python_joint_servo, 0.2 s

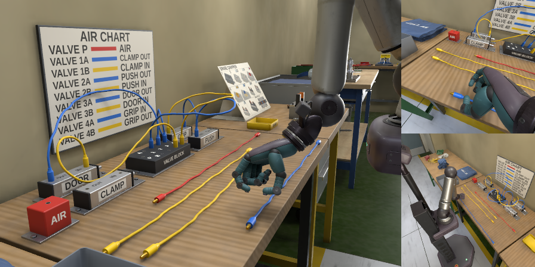R joints -27 35 20 136 22 -39 23, 351 298 57, -1 49 -87, 100 2 0, 14, tips 17 27 106, 17 68 108, 6 44 74, -10 40 66, -21 39 59. Torso joints 719. Base. Camera 126 967 366, 45 -86 -24, -89 -46 -2
arm.servo_j([-0.464, 0.618, 0.342, 2.382, 0.390, -0.687, 0.402])
arm.gripper.move(0.014)
arm.move_thumb(0.017, 0.027, 0.106)
arm.move_index(0.017, 0.068, 0.108)
arm.move_middle(0.006, 0.044, 0.074)
arm.move_ring(-0.010, 0.040, 0.066)
arm.move_little(-0.021, 0.039, 0.059)
torso.move(0.719)
base.move(0.000, 0.000, 0.000)

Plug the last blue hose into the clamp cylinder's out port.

arm.servo_j([-0.463, 0.660, 0.340, 2.379, 0.370, -0.724, 0.412])
arm.gripper.move(0.015)
arm.move_thumb(0.017, 0.026, 0.106)
arm.move_index(0.017, 0.069, 0.108)
arm.move_middle(0.007, 0.044, 0.073)
arm.move_little(-0.021, 0.039, 0.060)
